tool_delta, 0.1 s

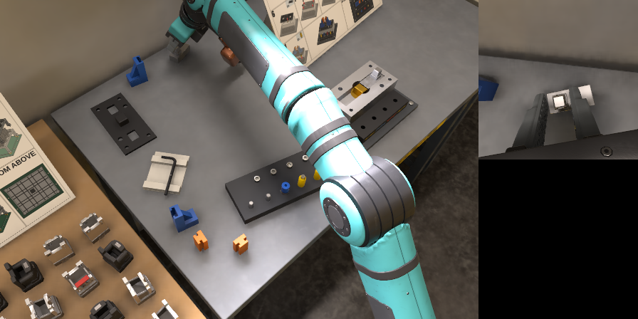R -160 769 852, -44 86 25, 48 -1 88, 27. Camera 823, 0 84 54, 100 0 0

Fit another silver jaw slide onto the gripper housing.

R494500508500500500500
